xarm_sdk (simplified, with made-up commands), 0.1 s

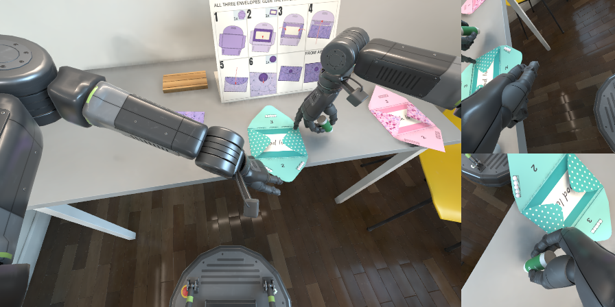R 524 -292 60, 5 -68 -73, -4 73 -68, 16, tips 14 36 125, 24 68 125, 5 68 124, -16 137 106, -36 119 90. L 330 -43 6, -9 21 -97, -39 89 23, 0, tips 56 -104 74, 26 -144 96, 5 -40 64, -10 -37 59, -29 -36 55. Base. Head 0 49. Camera 147 -1 494, 53 0 -85, 0 -100 0
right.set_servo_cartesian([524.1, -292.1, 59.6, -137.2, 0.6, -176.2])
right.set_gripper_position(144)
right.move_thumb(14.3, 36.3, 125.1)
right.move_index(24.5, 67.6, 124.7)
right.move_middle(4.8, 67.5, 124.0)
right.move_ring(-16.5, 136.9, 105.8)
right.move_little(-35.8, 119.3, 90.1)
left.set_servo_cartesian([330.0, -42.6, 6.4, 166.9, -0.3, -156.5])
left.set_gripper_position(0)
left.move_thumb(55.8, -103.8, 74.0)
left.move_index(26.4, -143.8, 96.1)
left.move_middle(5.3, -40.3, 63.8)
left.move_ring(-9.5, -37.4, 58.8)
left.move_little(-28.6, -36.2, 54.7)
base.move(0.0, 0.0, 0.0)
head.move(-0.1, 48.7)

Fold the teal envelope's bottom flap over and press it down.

right.set_servo_cartesian([523.5, -293.0, 57.3, -136.2, 0.1, -176.2])
right.set_gripper_position(13)
right.move_thumb(15.5, 56.3, 118.1)
right.move_index(22.3, 57.2, 121.2)
right.move_middle(5.3, 58.4, 120.7)
right.move_ring(-18.5, 138.9, 103.8)
right.move_little(-35.8, 119.2, 90.1)
left.set_servo_cartesian([333.9, -42.4, 17.4, 167.0, -0.2, -156.5])
left.set_gripper_position(3)
left.move_thumb(56.4, -103.2, 74.0)
left.move_index(26.8, -143.9, 96.5)
left.move_middle(5.4, -40.1, 64.0)
left.move_ring(-9.4, -36.9, 59.1)
left.move_little(-28.5, -36.3, 54.9)
